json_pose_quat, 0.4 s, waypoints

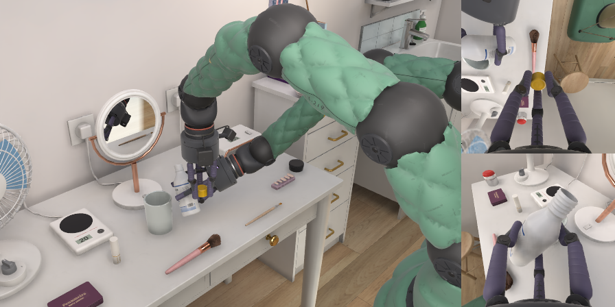R 725 135 115, 43 81 -40, 86 -23 46, 60. L 607 161 199, -1 0 -100, -86 -51 1, 26. Camera -81 726 787, 63 -60 -48, -69 -72 0
{"right": {"position": [0.725, 0.135, 0.115], "rotation": [0.152, -0.581, -0.602, -0.526], "gripper": 0.060}, "left": {"position": [0.607, 0.161, 0.199], "rotation": [0.000, 0.870, -0.493, -0.005], "gripper": 0.026}}

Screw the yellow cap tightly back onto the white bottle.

{"right": {"position": [0.737, 0.088, 0.087], "rotation": [0.040, -0.443, -0.659, -0.606], "gripper": 0.054}, "left": {"position": [0.674, 0.102, 0.204], "rotation": [-0.001, 0.870, -0.493, -0.004], "gripper": 0.019}}
